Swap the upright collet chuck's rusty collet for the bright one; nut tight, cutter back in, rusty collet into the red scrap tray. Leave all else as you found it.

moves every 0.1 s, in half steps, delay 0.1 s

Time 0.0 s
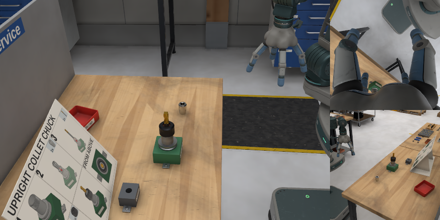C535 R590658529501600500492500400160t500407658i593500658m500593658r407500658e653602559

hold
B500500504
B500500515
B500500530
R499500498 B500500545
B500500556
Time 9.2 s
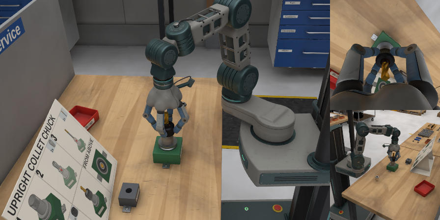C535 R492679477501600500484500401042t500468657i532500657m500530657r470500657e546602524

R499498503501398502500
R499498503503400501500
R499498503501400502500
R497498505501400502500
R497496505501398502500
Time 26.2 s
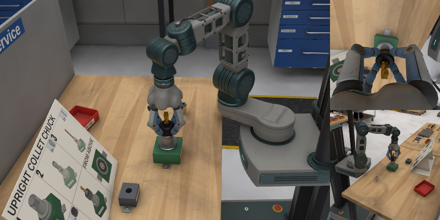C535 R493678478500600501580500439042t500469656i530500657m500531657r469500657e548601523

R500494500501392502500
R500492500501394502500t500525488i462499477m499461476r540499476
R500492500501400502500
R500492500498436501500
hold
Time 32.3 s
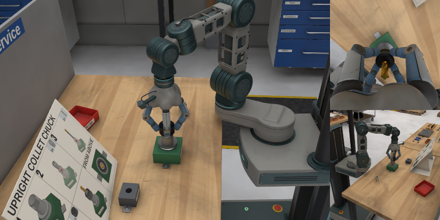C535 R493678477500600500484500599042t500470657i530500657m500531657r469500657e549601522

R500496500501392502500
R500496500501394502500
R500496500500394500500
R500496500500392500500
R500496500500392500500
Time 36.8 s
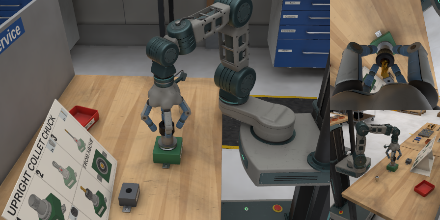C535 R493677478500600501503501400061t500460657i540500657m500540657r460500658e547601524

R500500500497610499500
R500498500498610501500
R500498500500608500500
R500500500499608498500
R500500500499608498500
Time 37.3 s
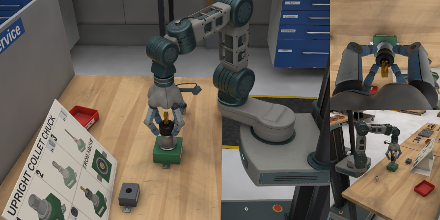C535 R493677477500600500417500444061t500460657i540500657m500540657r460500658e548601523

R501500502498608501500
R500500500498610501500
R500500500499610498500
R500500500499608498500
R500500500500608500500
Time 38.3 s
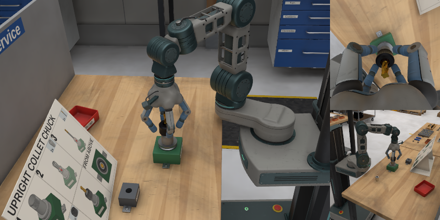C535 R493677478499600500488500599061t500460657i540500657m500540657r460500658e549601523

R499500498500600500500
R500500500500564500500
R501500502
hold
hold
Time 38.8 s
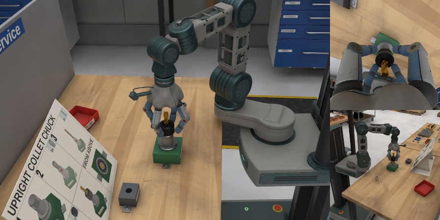C535 R493677478499600500545500589061t500460657i540500657m500540657r460500658e550601522

Rt500505500i495500500m500496500r505500500
hold
Rm500496500r505500500
Rt500505500i495500500m500496500r505500500
Rt500505500i496500500m500496500r505500500
Ri496500500m500496500r505500500
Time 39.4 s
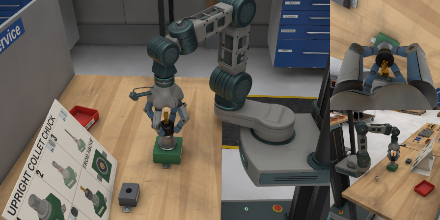C535 R493677478499600500545500590052t500465657i535500657m500536657r465500657e550601522

R500500500t500499500i495500500m500496500r500500499
Rt500501500i499500500m500501500r502500499
Rt500511496i485500494m500486495r517500494
Rt500522491i471500486m500472487r532500486
R500500500500494500500t500528486i461500477m500461478r541500477
R500500500500456500500i462500478m500463479
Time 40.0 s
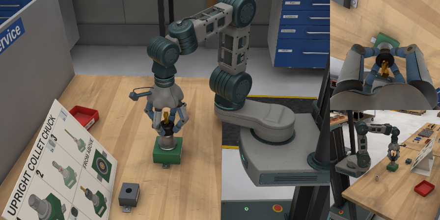C535 R493677478499600500544500590044t500469657i531500657m500532657r468500657e550601522

R500498500500416500500t500526487
R501498502500396500500
R498498501500392500500
R498498501500392500500
R498498501500394500500
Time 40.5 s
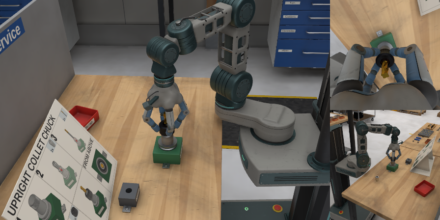C535 R493677478500600500465500594043t500469657i531500657m500531657r469500657e549601522

R498498501500394500500
R498498501500392500500
R500498500498392501500
R500498500498394501500
R499498498501394502500
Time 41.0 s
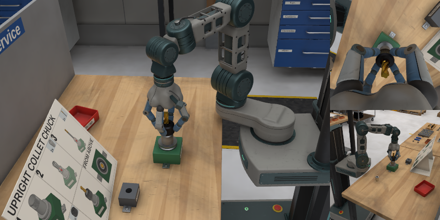C535 R493677478501600499402501521043t500469657i531500657m500531657r469500657e548601523

R499498498501392502500
R499498498500392500500
R499498498500392500500
R499498498501392502500
R499498498501392502500
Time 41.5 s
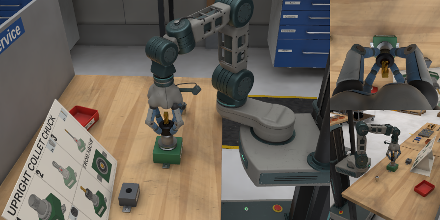C535 R493677478501600500429500429043t500469657i531500657m500531657r469500657e548601523

R499498498500392500500
R499498498500392500500
R499498498501392502500
R502498499501394502500
R502498499501394502500
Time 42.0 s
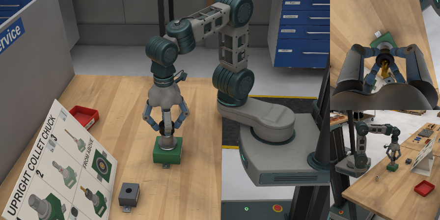C535 R493677478501600500522500402043t500469657i531500657m500531657r469500657e548601523

R502498499501392502500
R502498499501392502500
R502496499500392500500
R502496499500392500500
R502494499501392502500
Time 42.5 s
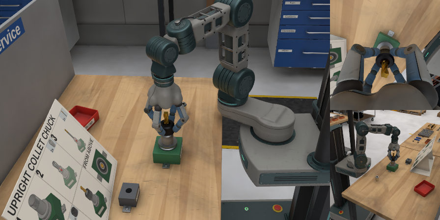C535 R493677478501600500594500465043t500469657i531500657m500531657r469500657e548601524

R502494499501392502500
R500492500501400502500
R500496500501438502500
R500498500500478500500
R501500502500496500500
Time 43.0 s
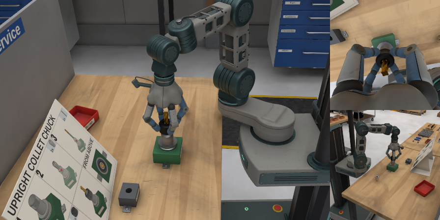C535 R493676478499600500591500541043t500469657i531500657m500531657r469500657e548601524

hold
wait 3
Rt500525488m499463478
R500498500500502500500
R500484500500512500500
R499466498500528500500
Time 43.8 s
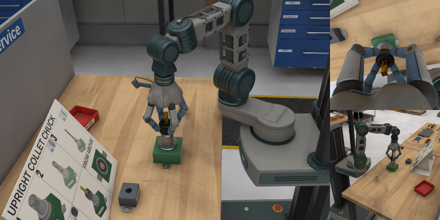C535 R493676478499600500591500541043t500469657i531500657m500531657r469500657e548601524

R502448499500536500500
R500434500500536500500
R500444500499528498500
R500464500499516498500
R499476503500510500500m499463478
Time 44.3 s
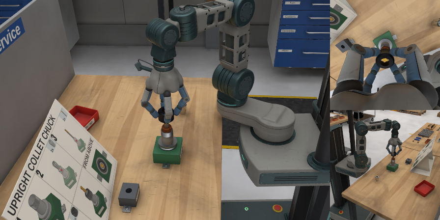C535 R493663478499600500599501514043t500469657i531500657m500531657r469500657e549601524

R499478503500508500500m499463478
R497478499500508500500m499463478
R497478497499508498500m499463478e500500485
R501478502502508499500m499463478e503500484
R501480504502508499500m499463478e505500490
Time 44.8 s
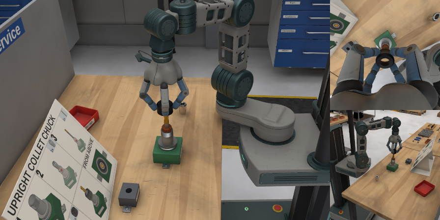C535 R492657478500600500600500506043t500469657i531500657m500531657r469500657e549601523

R500478513501510502500m499463478e505500496
R487478540501520502500m499463478
R475482568500532500500m499463478
R468494587499536498500m499463478
R467504590500536500500m499463478
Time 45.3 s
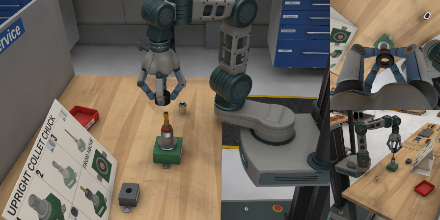C535 R490652486499600500599501489043t500469657i531500657m500531657r469500657e551601523

R467516583500536500500i463499478m499463478
R472524578502534499500m498463479r539499477
R476526558500526500500m498463479r539499477e468504537
R487526533501518502500m498463479e448516556
R495530525500516500500t500524489m498463479e451528553
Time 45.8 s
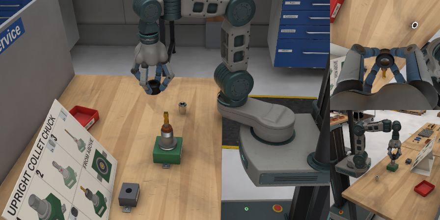C535 R482656506500600501592500460043t500469657i531500657m500531657r469500657e549601528

R500538521497514499500m498463479e471532534
R497534511497512499500m498463479e481528520
R496534514497514499500m498463478r539499477e484530515
R496554514498522501500m498463479r539499477e486552515
R496580508498532501500m498463479r539499477
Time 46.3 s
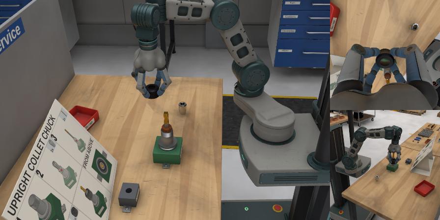C535 R480664512500600501586501448043t500469657i531500657m500531657r469500657e541608537

R501596502500536500500i463499479m498463479r539499477
R500598500500536500500i463499479m498463478r539499477
R499598498498536501500i463499479m498463478r539499477
R500592500498536501500m498463479r539499477
R502576499500524500500m498463479r539499477
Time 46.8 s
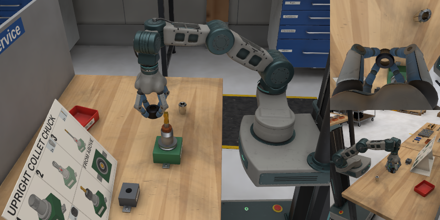C535 R480689513500600501565501424043t500469657i531500657m500531657r469500657e538633537

R500556500m498463479r539499477
R500536500i463499478m498463478r539499477
R500520500i463499478m498463478r539499477
R500508500i463499479m498463478r539499477
Ri463499479m498463478r540499477
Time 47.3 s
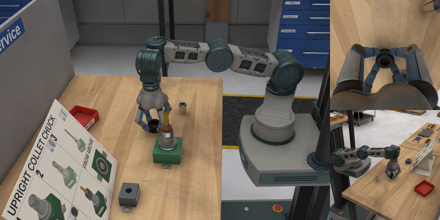C535 R480703513500600501556501417043t500469657i531500657m500531656r469500657e538647536

Ri463499479m498463478r540499477
Ri463499479m498463479r539499477
R500500500t500520492i469499484m498469484r533499483
R500500500500502500500t500508497i488500495m499487495r513500495
R500498500500506500500t500499500i501500500m500501500r499500500
R500498500500508500500t500497500i503500500m500503500r497500500
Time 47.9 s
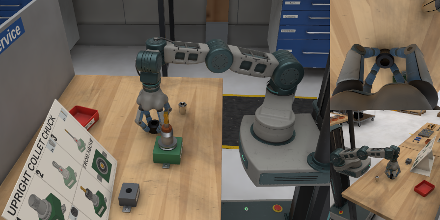C535 R480703513500600501556501417043t500469657i531500657m500532657r468500657e538647536

R500498500500508500500t500496500i504500500m500505500r495500500
R500492500500516500500t500493500i507500500m500507500r493500500
R500486500500528500500
R500478500500536500500m500503501
R500470500500536500500r499500500
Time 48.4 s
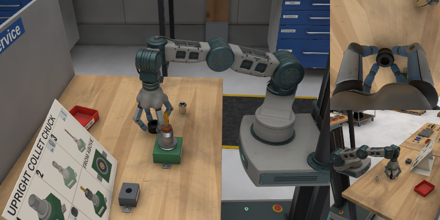C535 R480702513500600501543501410058t500461657i538500657m500539657r461500658e539645536

R500458500500536500500
R500446500500536500500
R500436500500536500500
R500430500500536500500
R502430499500536500500
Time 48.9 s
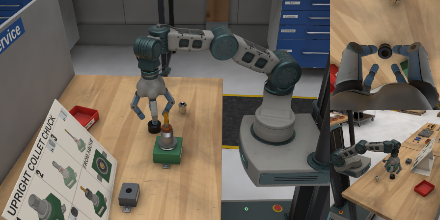C535 R480689513500600501511501401060t500460657i540500657m500540658r460500658e542633536

R502430499500536500500
R499430498500534500500
R501430496500534500500
R504432486500536500500
R508434479500536500500
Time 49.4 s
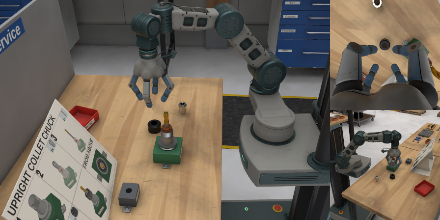C535 R480671512500600500477500403060t500460657i540500657m500540658r460500658e545614537

R511450469502530499500
R512464463502526499500e514466471
R515470460502526499500e519472459
R518476448502528499500e515484460
R523480438500532500500
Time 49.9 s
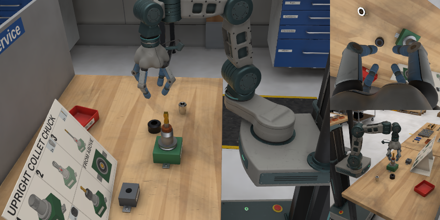C535 R483659505500600500450500413060t500460657i540500657m500540658r460500658e550601531

R525488438499536498500
R523496434499536498500
R522500430499534498500
R522502437500534500500
R515506453500530500500e478504484
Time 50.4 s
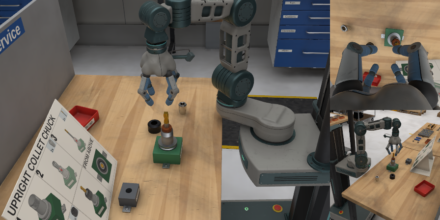C535 R489656487501600500425501434060t500460657i540500657m500540658r460500658e550601525

R511512467500524500500e474510483
R515518474500522500500e483518480
R509522482500528500500
R501524491500532500500
R502514499500522500500
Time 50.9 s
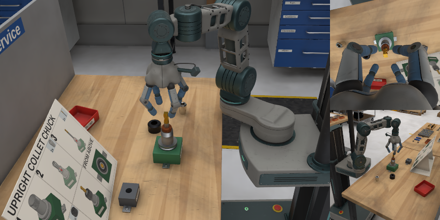C535 R493660478501600500411501455060t500460657i540500657m500540658r460500658e546604520

R502504499
R499500498500502500500
R499500503
hold
Rt500503501i497500501m500496500r504500500
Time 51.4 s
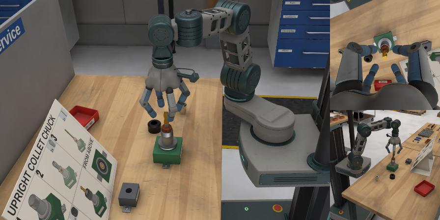C535 R493662478500600500406500465060t500460657i540500657m500540658r460500658e546605519

R500510500t500511501i489500501m500487500r512500500
R500522500t500512500i489500500r512500500
R502528499t500513500i487500500m500487500r513500500
R500530500t500504499i495500499m500496499r504500499
R500528500t500510496i484500494m500485494r515500494
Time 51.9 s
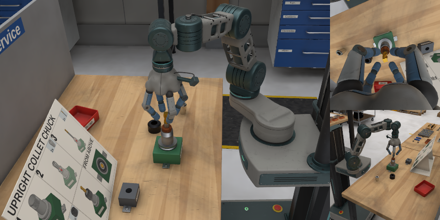C535 R493666478500600500406501465037t500472658i530500658m500528658r471500658e547609517

R500526500t500502499i497500499m500498499r503500499
R500518500t500511496i485500494m500485494r515500494
Rt500516492i478500487m500477486r523500487
Rt500499501i501500501m500501501r499500501
Rt500502499i493500497m500494497r507500497
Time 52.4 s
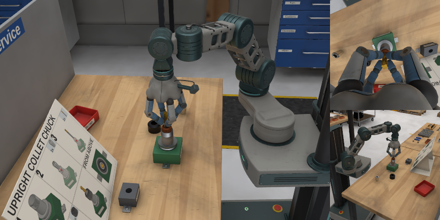C535 R493672478500600500406501465011t500483654i515500653m500514653r485500653e548615515

Rt500504498i490500495m500490495r510500495
Rt500507497i488500494m500488494r512500494
Ri490500495m500491496r510500495
Rt500509496i485500492m500486492r515500492
Rt500511494i481500489m500482489r519500489
R500490500t500511494i480500488m500481488r520500488
R500468500
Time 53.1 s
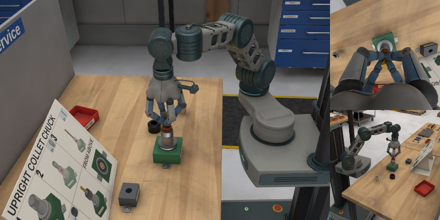C535 R493671478500600500406501465010t500484654i515500653m500513653r486500653e548615515

R500452500
R500448500m500482489
R500450500t500512494m500483490
R496456499500500500500
R494468495t500515492i482500489m500487492r518500489e512478511
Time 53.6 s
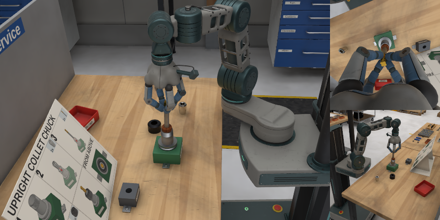C535 R492659478500600499406500465010t500481655i514500653m500510652r487500653e546604520

R500476494e516488505
R505476494500500500500e510496497
R500472494e500500492
R496470493i482499489r517499489
R489476485i482498489r517498489
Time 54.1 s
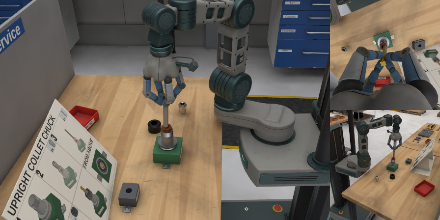C535 R492652476501600500406500465010t500481655i514500653m500510652r487500653e548601520

R468488449i482498489m500488493r517498489
R449500415t500516491i482498489r517498489
R440510401i482498489r517498489
R441512405i482497489r517497489
R442512407i482497489r517497489
